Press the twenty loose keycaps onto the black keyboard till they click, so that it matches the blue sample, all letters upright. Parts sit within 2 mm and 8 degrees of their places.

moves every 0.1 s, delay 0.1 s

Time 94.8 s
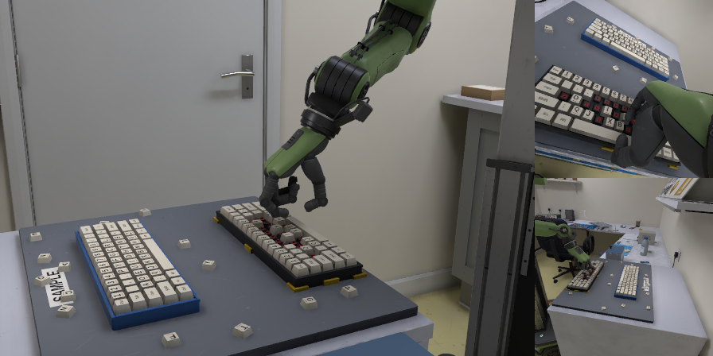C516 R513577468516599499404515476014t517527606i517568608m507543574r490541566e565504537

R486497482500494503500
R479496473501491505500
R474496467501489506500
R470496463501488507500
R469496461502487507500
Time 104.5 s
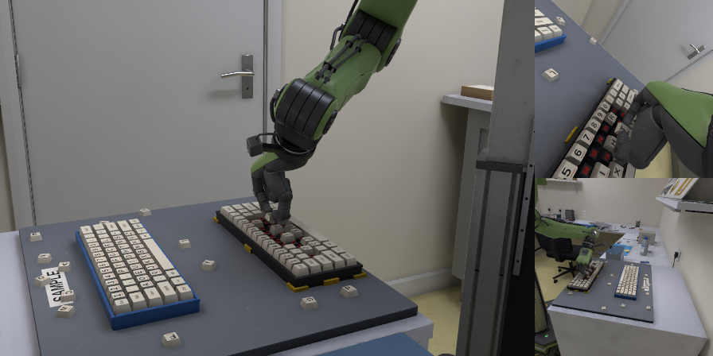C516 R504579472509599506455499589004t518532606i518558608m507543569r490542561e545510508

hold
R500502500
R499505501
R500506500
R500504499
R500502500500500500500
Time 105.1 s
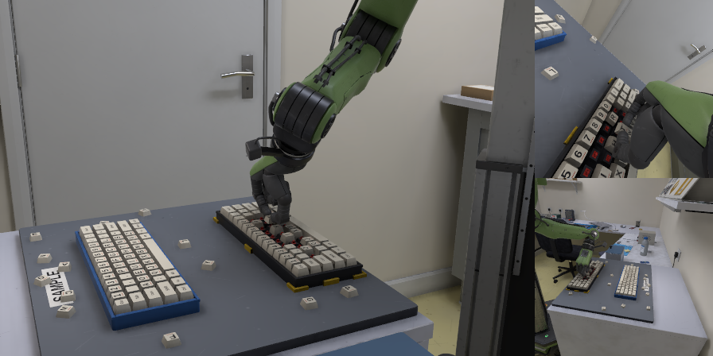C516 R504581472510599506455499589004t518532606i518558608m507543569r490542561e545511508

hold
hold
hold
R501500499
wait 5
R500501500500500500500
hold
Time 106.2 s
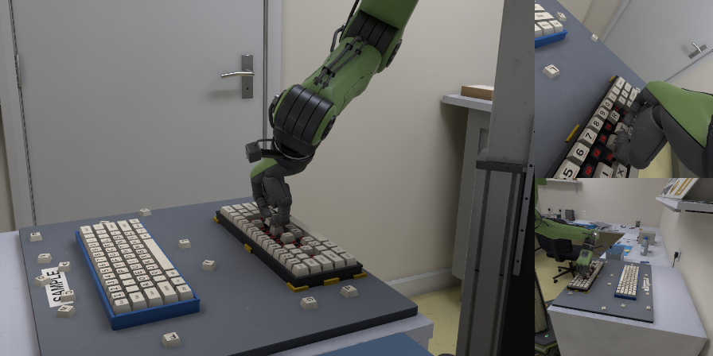C516 R504582472510599506455500590004t518532606i518558608m507543569r490542561e545511507

hold
hold
Ri500498500
Rt500499500i500499500
Rt500498500i500502500
Rt500497501i500503500
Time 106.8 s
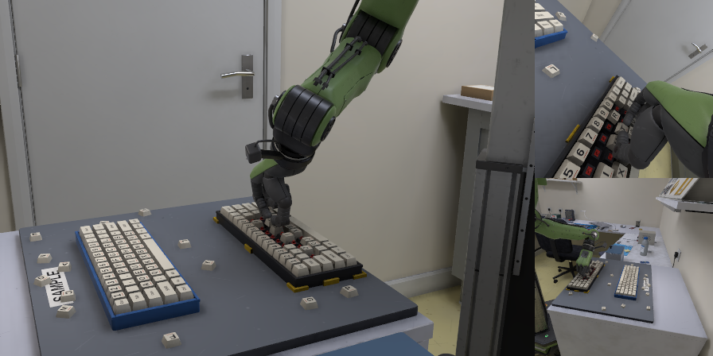C516 R504582472510599506455500590005t518531606i518558608m507543569r490542561e545511507

Rt499494501i499509500m500500502r500499502
Rt499497500m500500503r500499503
Rm500500504r500499504
hold
Rr500500502
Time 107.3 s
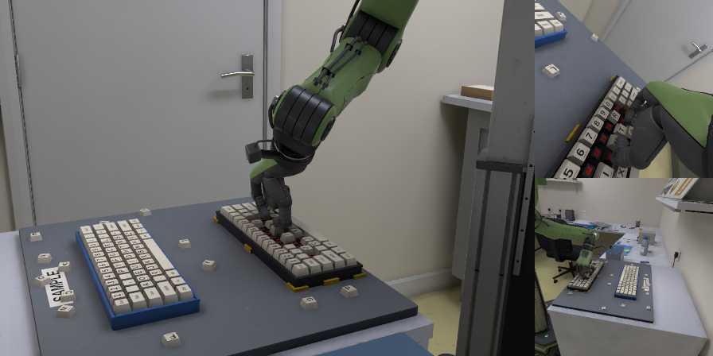C516 R504582472510599506455500590014t517527606i517567608m507543573r490540565e545511507

Rm500500501
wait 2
R503497497495496501500
R506494493491491503500
R508494491488489503500
R509497490488489502500
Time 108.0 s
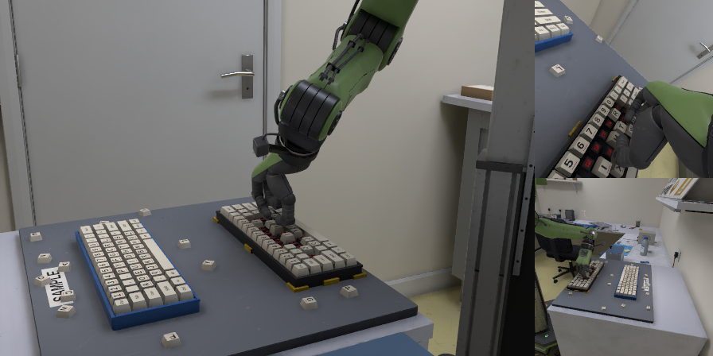C516 R505580469508600498448506585014t517527606i517567608m507543574r490540566e547509514

R507501493492493501500
R503503496497498500500
R500503498
R500504499500501500500
R500505500500502499500
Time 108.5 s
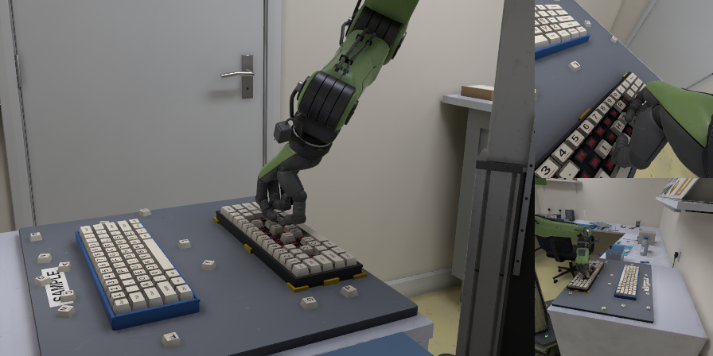C516 R507581467507599489441513580014t517527606i517567608m507543574r490540566e549508516

R501507500
R501508499500502499500
R501509499
R502509499500501498500
Ri499502504
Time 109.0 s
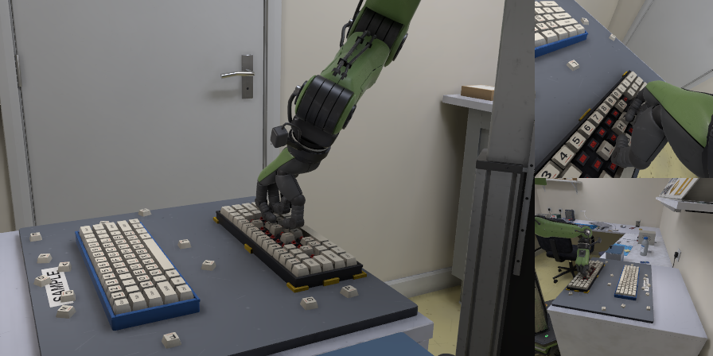C516 R507582467507599489444513582013t517527606i518566605m507543574r490540566e549509515

hold
R502507498i498503505
Ri498503506
R503508500i498504506
R503508502499500499500i498504506
Ri498505506
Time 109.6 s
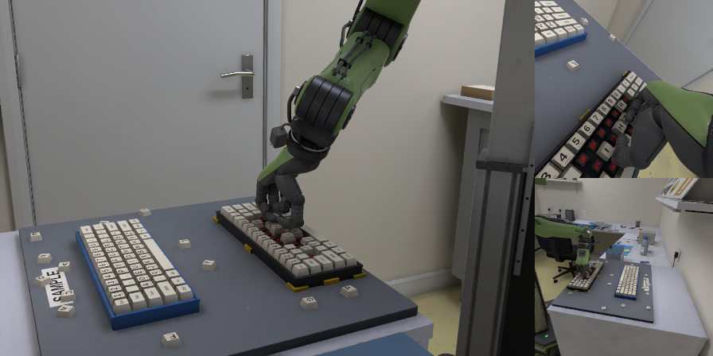C516 R507582467507599489443513582012t517527606i518565606m507543574r490540566e549509515

Ri498506506
R502509497i498507506
R501509495500501498500i498508506
R501509495
R501508496i498508506
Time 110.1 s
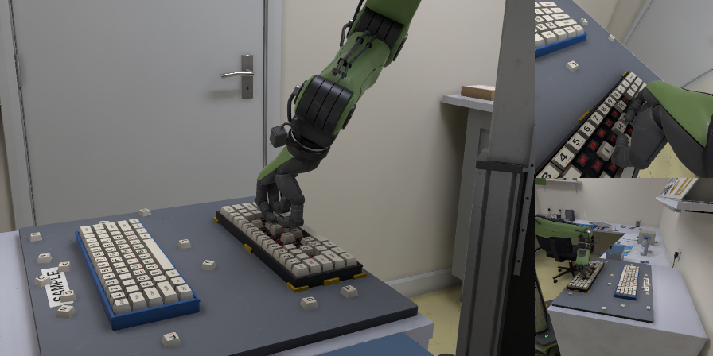C516 R507581467507599490444512582013t517527606i517566607m507543574r490540566e548509514

R501503499499498499500
R501496501498496500500
R499492506498494502500
R498490509498494503500i499503501
R499492507i501496496
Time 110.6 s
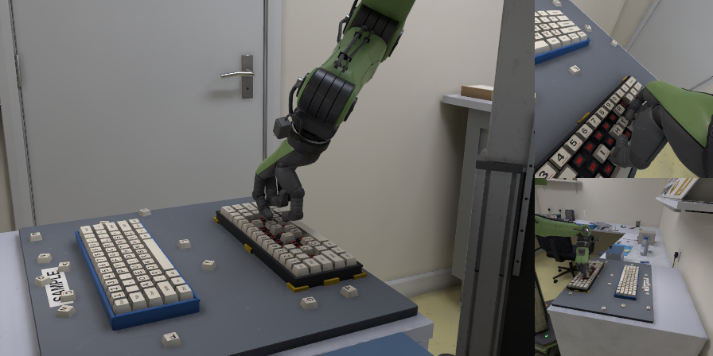C516 R506578469505599488438512577016t517527606i516573613m507543574r490540566e548506520

R500497502499499501500i501494495
hold
hold
R489499496503502500500
R477497492507504500500
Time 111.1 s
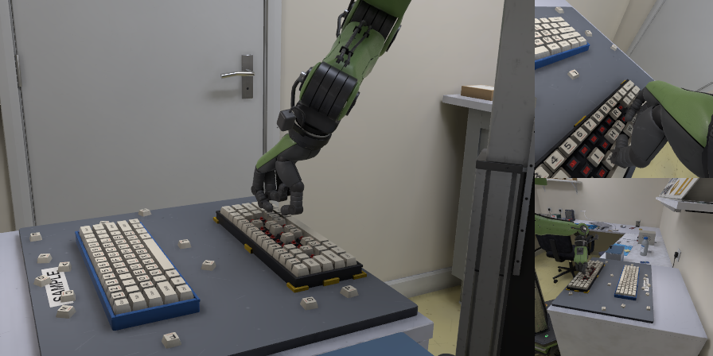C516 R504577469504599489438511578014t517527606i517567608m507543574r490540566e546505520

R465495488510506500500
R457494486512508498500
R455496486512509496500
R459498489510509495500
R465501493507508495500
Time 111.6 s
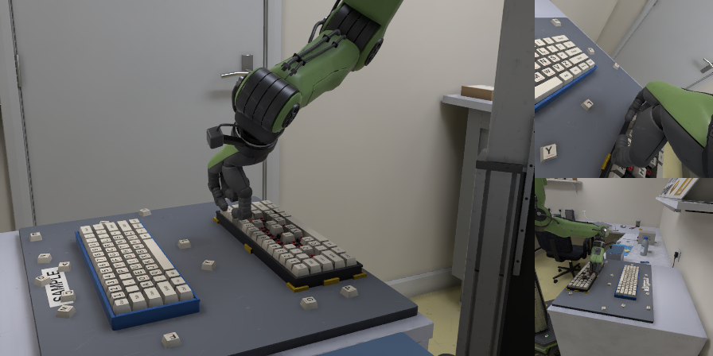C516 R483576462509599508450498587014t517527606i517567608m507543574r490540566e533509496

R471504495505507495500
R477507497504506494500
R481508499502506495500
R486508500501505496500
R491506500501503497500
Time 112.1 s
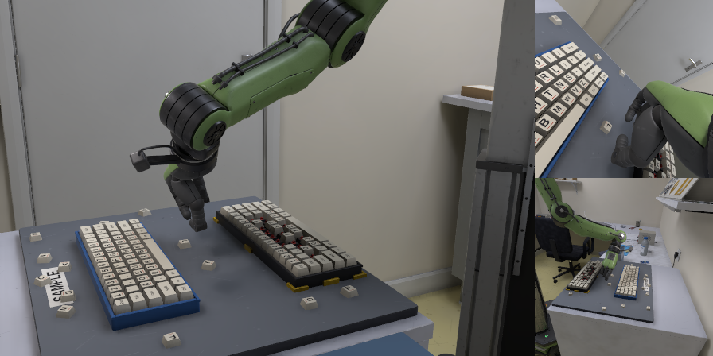C516 R472579460520597512460497592014t517527606i517567608m507543574r490540566e524505477

hold
R500500501500500500500
hold
hold
R499510504499500500500
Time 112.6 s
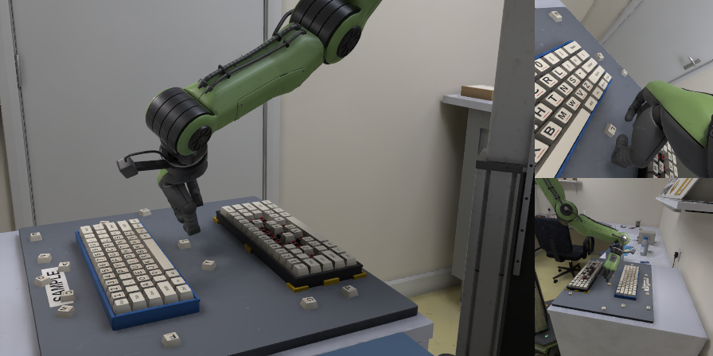C516 R471580461522597512461497592014t517527606i517567608m507543574r490540566e523504475

R498519507498500500500
R499519505498500500500
R499513502498500500500
R500507500
hold
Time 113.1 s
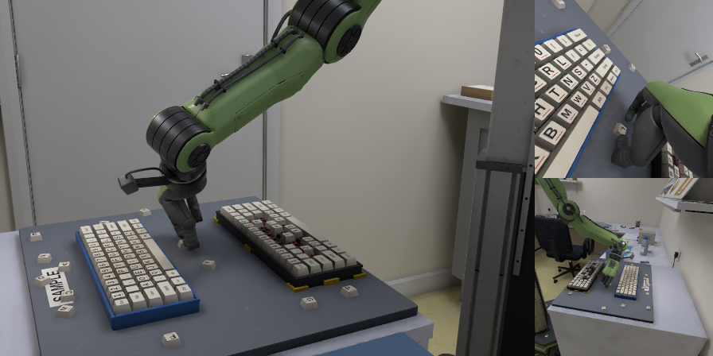C516 R470588462522597509461500592014t517527606i517567608m507543574r490540566e522503472

hold
hold
Rt501502500i501496500
Ri501495500
Rt500503500i500495500
Rt500503500i501495500
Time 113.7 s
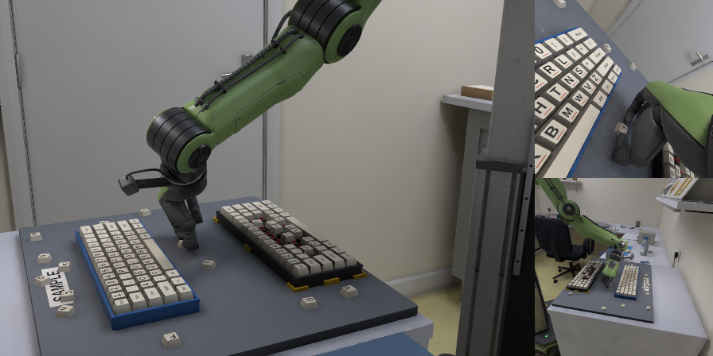C516 R470588462522597509461500592009t518529606i518563608m507543574r490540566e522503472

Rt500503500i501495500
Rt500503500i501495500
Rt500503500i500495500
Rt500499500i500499500
Rt500500499i500498498m500500499r500500499
Rm500500498r500500498
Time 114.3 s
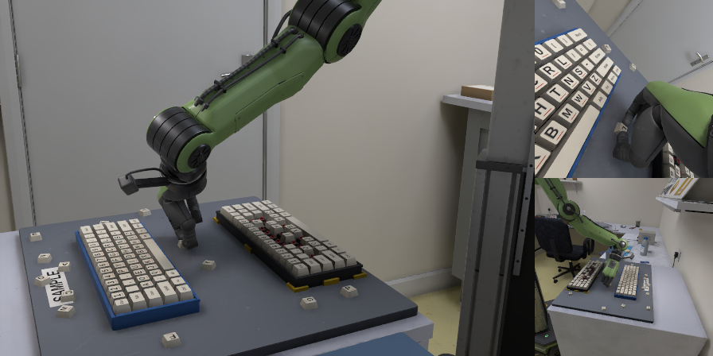C516 R470587462522597509461500592004t517531607i519558609m507543574r490540566e522503472

Rt500503499i500498499m500500498
Rt500502499m500500498r500500498
hold
Rt500502499i500496499m500500498
R500499500r500500499
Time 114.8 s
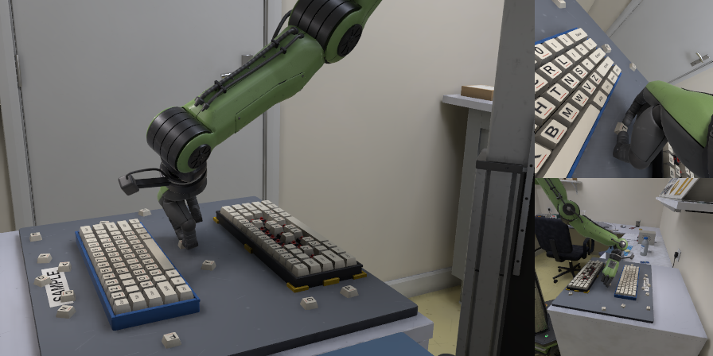C516 R470587462522597509461500592004t517532607i518558608m507543571r490540563e522503472

R500497500501501499500i501496498m500500498r500501498
R500496500
R499494500501501499500t500502498
R500494501502502499500
R500493500502502499500
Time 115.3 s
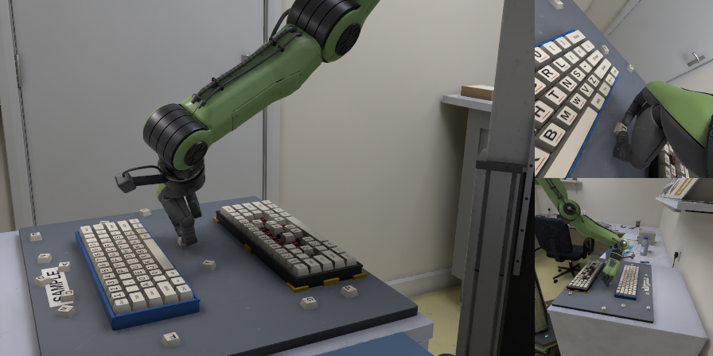C516 R470585463524597511463499593003t518532607i519558609m507543569r490541561e521503471

hold
hold
hold
R500496500501501499500
R500492500502501498500
R496488502502497498500
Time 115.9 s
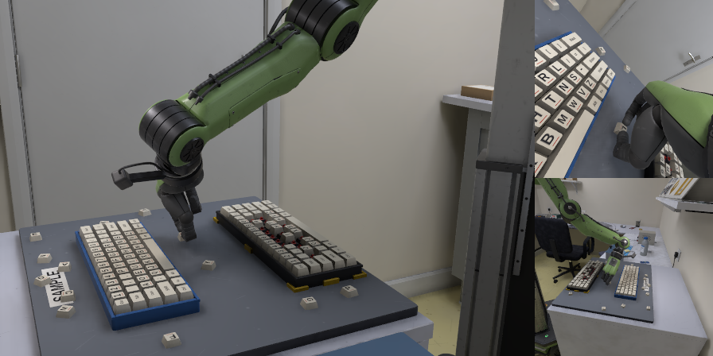C516 R470583463525596512465497593003t518532607i519558609m507543569r490541561e521502471

R491487505501493499500
R488491509499488499500
R486496511498483500500
R486498511498481501500
R488499509498481501500
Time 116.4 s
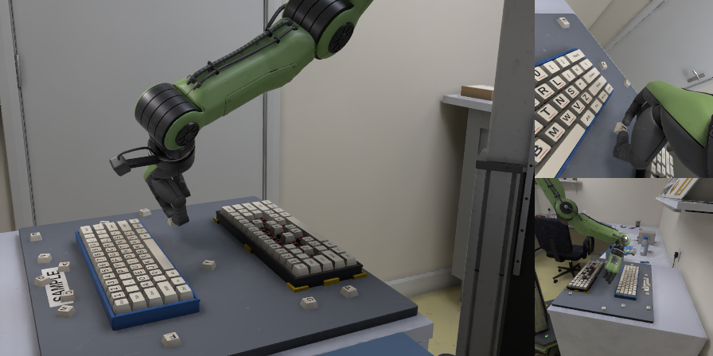C516 R464578467523596518443498582003t518532607i519558609m507543569r490541561e521502481

R490499508498481501500
R491499509499481502500
R492499509499482502500
R494499508499482502500
R495499509500481502500
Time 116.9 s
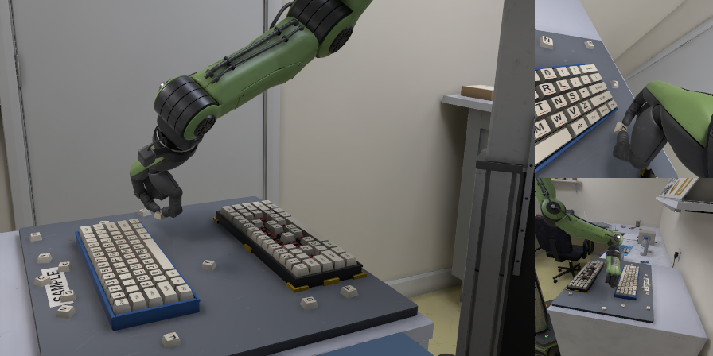C516 R459578472514597522420498560003t518532607i519558609m507543569r490541561e522502495

R496499509500481501500
R498500508500481501500
R499500508500481501500
R501500508500481501500
R501499508500481501500
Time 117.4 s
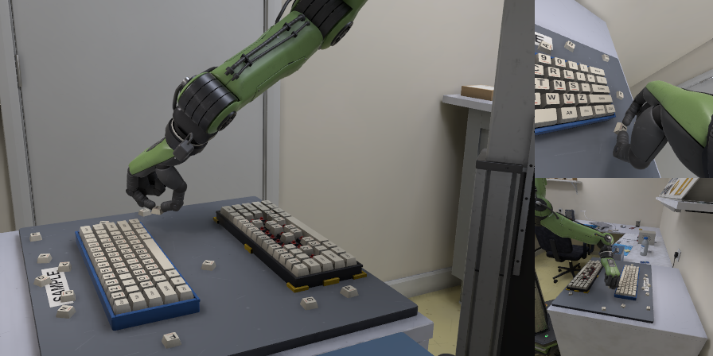C516 R457578476503597525404496528003t518532607i519558609m507543569r490541561e524499509

R503500508500481500500
R504500508500482500500
R505500508501483500500
R506500508501483499500
R508500507500483499500
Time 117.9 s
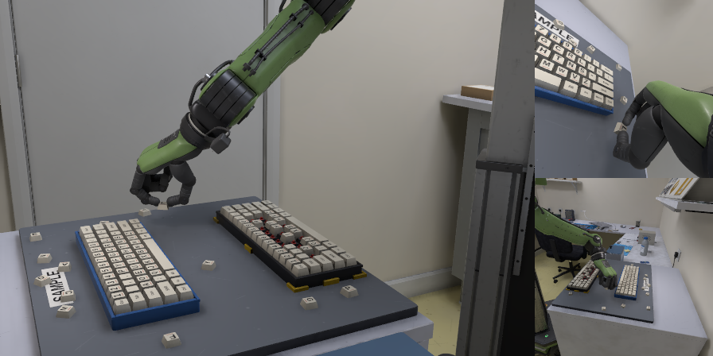C516 R458577481494596526400495494003t518532607i519558609m507543569r490541561e525492521

R508500508500483499500
R509501508501484498500
R510501507501484498500
R511500507501484497500
R511500508501484497500
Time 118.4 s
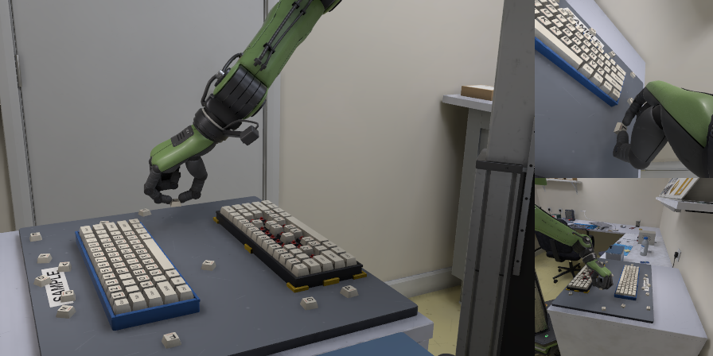C516 R462577485489596525407499464003t518532607i519558609m507543569r490541561e524483530

R512501508501484497500
R512501508501484497500
R513501508501484496500
R513501509501485496500
R514501509501485496500
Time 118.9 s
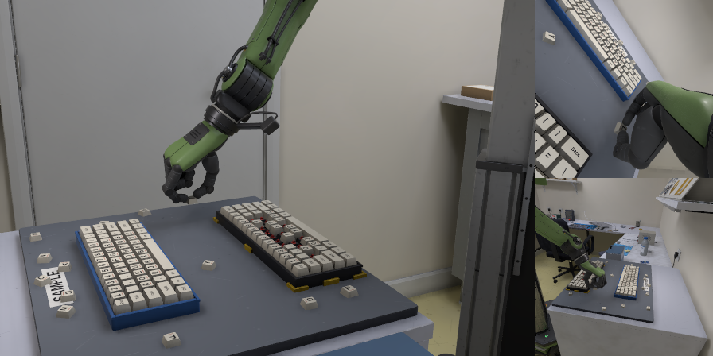C516 R469578490487597523424505436003t518532607i519558609m507543569r490541561e522475535

R514500509501485496500
R515501509500485496500
R516501510500485496500
R517501511501485496500
R517501511500485496500
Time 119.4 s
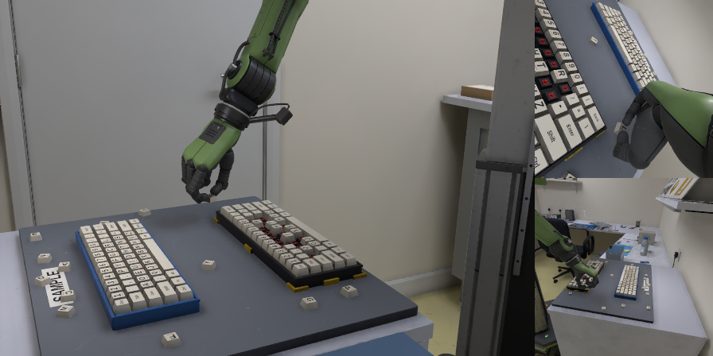C516 R476579494488597521443510418003t518532607i519558609m507543569r490541561e521469539

R517501511500485496500
R518500511500486497500
R518500511499486497500
R518500512499487497500
R516500511499489497500
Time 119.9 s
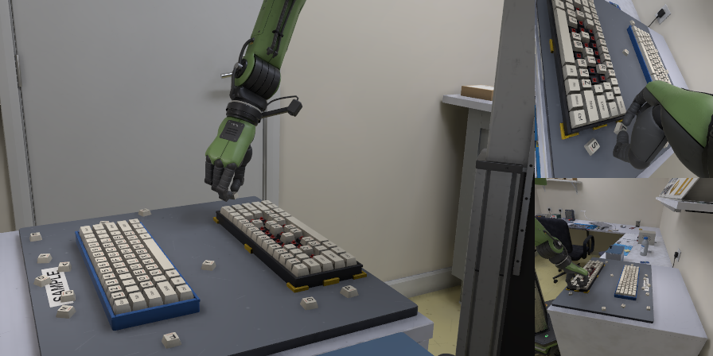C516 R486579500488598517468512406003t518532607i519558609m507543569r490541561e522465541

R512499509499492498500
R507499505500495499500
hold
hold
R500500500
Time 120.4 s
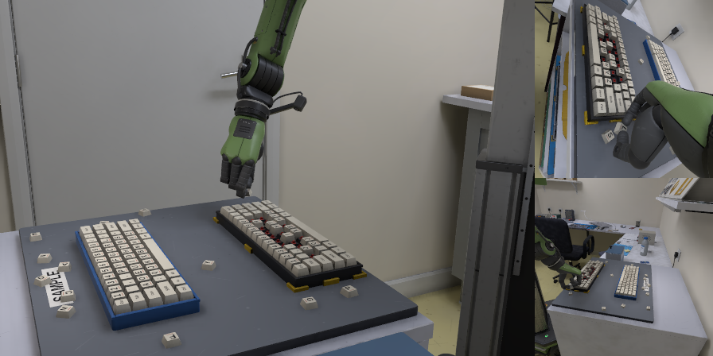C516 R490579503489598515479512403003t518532607i519558609m507543569r490541561e522464542

B500500502
B500500510
B500500526
B500500543
R500499497 B500500556
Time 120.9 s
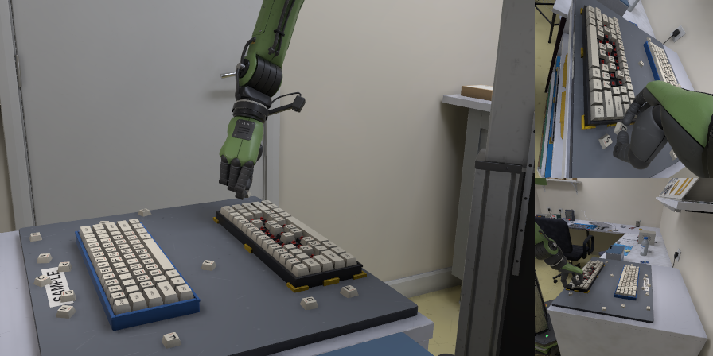C516 R489579497488598514483512402003t518532607i519558609m507543569r490541561e518464535

B500500563
B500500564
B500500559
B500500548
R500500501 B500500533
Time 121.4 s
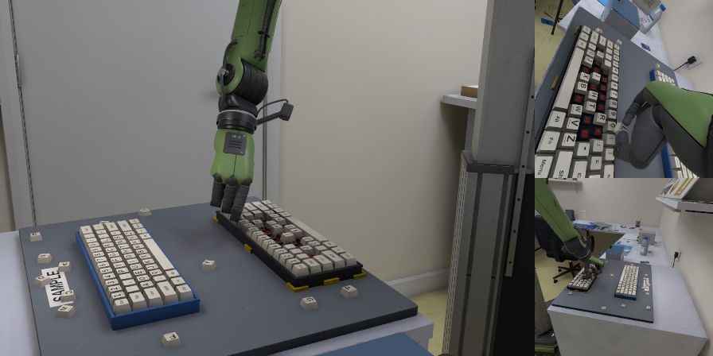C516 R488579467485598511506512401003t518532607i519558609m507543569r490541561e507464512

B500500515
R500501502
hold
hold
hold
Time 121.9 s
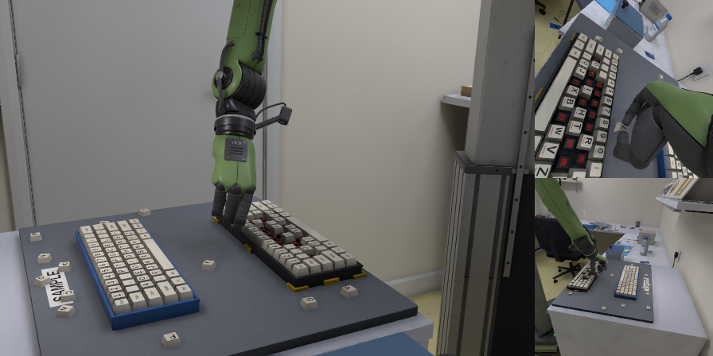C516 R488579462485598510510512401003t518532607i519558609m507543569r490541561e507464509

hold
R501499501500498500500
R501498504499495499500
R502497506499492499500
R503496507498490499500
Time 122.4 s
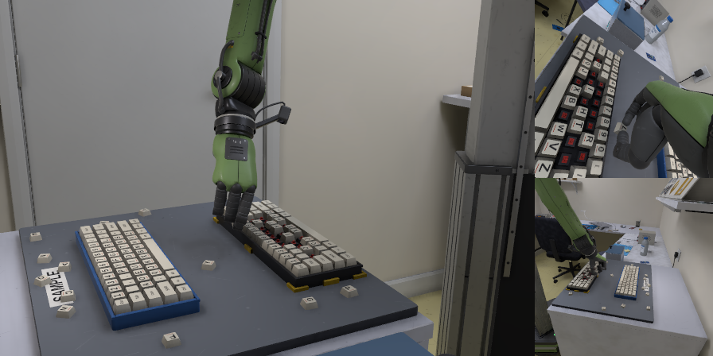C516 R489579463485598509514511402003t518532607i519558609m507543569r490541561e506463509

R504496509498490499500
R504497511497490499500
R505499512496490500500
R506500513495490501500
R507501515495491501500
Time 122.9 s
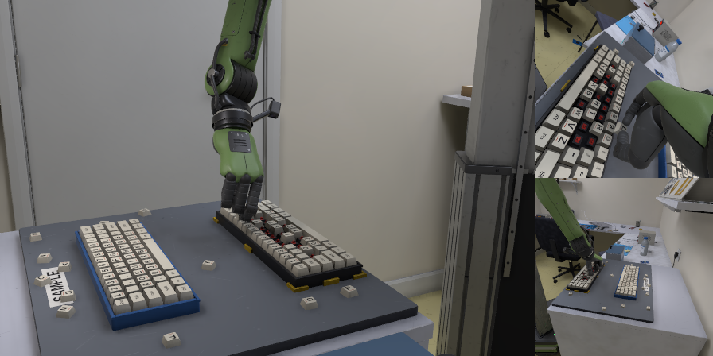C516 R491578468485599501533506406003t518532607i519558609m507543569r490541561e507462511

R507502516495492502500
R507503515496493502500
R506503512497495502500
R504502507
R502500502
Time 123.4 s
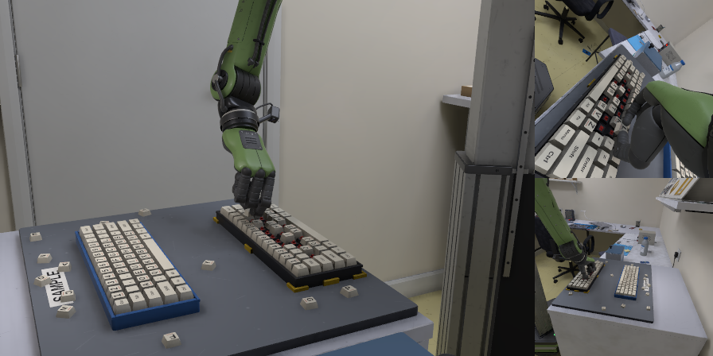C516 R494579475482598491545500411003t518532607i519558609m507543569r490541561e512465515

hold
hold
R500502500500500501500
R500504500500500503500
R500505500500501502500
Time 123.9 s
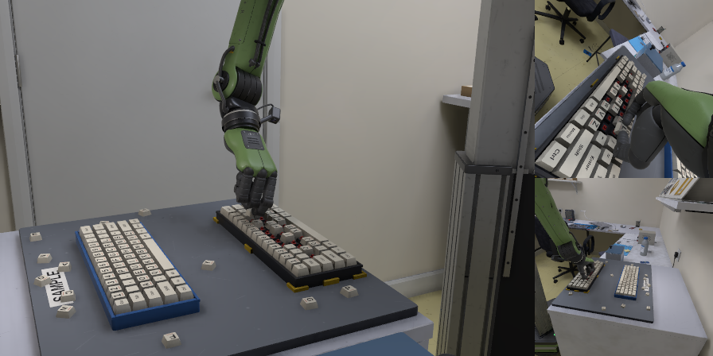C516 R494580475481598491545500411003t518532607i519558609m507543569r490541561e512465515

R501504499499502501500
R500503500
hold
R500500500
hold
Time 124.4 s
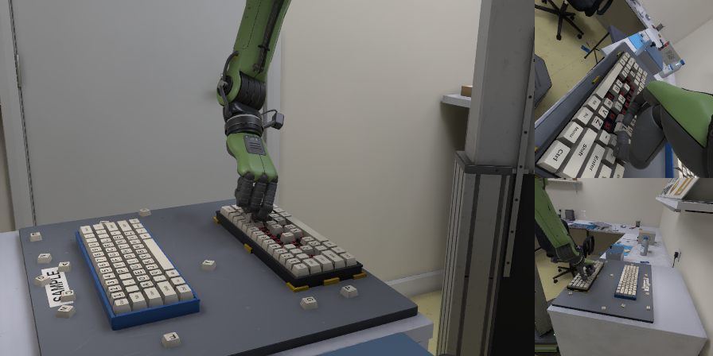C516 R494581475479597491543500410003t518532607i519558609m507543569r490541561e513467516

hold
R500501500500500501500
R500502500
R501502500
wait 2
Rt499501499i500498500
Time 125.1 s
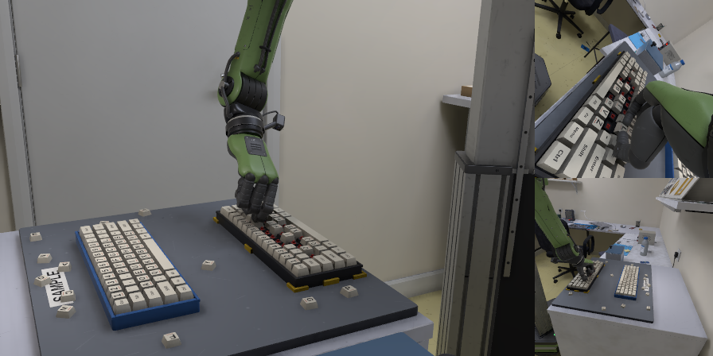C516 R494581475478597490543501410003t518532607i519558608m507543569r490541561e514468516

R500500501t500501500i500500501
Rt500498500i500502500
Rt500496501i500503500
Rt500495500i499505500
Rt500493501i499509500m500500501r500500501
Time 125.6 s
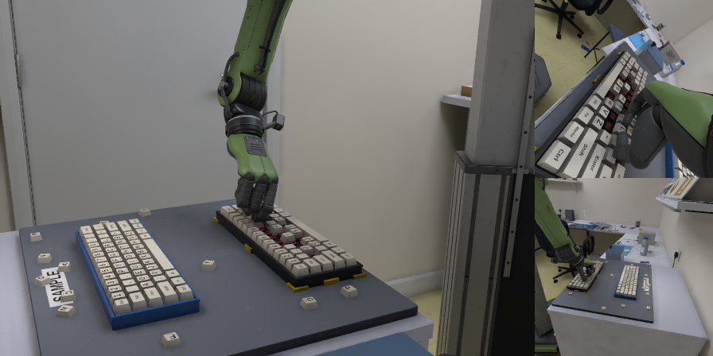C516 R494581475479597490543501410006t518530607i519559607m507543569r490541561e514467516

Rt500493501i499509500m500500503r500499503
Rt499495499i499507500m500500504r500499504
Ri499501500m499500504
R498496503504498501500t500500499i500499500r500500502
R496493507508495503500t500504500
